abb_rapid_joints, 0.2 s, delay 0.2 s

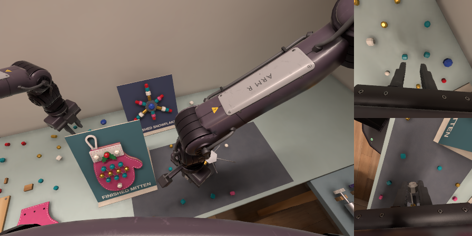R joints 110 7 -126 123 -51 0 -117, 303 -27 937, 0 0 -100, 69 73 0, 19. L joints 95 58 -125 77 -61 10 -3, 499 434 892, -1 -1 -100, 92 -40 0, 29. Torso joints 807. Base. Head 2 54. Camera 128 5 1508, 58 1 -82, 3 -100 0
T_ROB_R: MoveAbsJ [110.2,7.2,-126.3,123.3,-51.2,-0.1,-117.0], vmax, fine, tool0;
T_ROB_R: g_MoveTo 19.1;
T_ROB_L: MoveAbsJ [95.1,58.0,-124.8,76.8,-60.7,10.0,-3.1], vmax, fine, tool0;
T_ROB_L: g_MoveTo 29.1;
Set_torso [807.1];
Set_base [0.0,0.0,0.0];
Set_head [1.6,54.4];

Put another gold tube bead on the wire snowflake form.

T_ROB_R: MoveAbsJ [107.4,6.0,-128.7,122.7,-49.7,-3.3,-119.2], vmax, fine, tool0;
T_ROB_R: g_MoveTo 0.0;
T_ROB_L: MoveAbsJ [85.0,54.6,-123.7,52.1,-56.7,19.7,-2.1], vmax, fine, tool0;
Set_base [0.0,0.2,0.0];
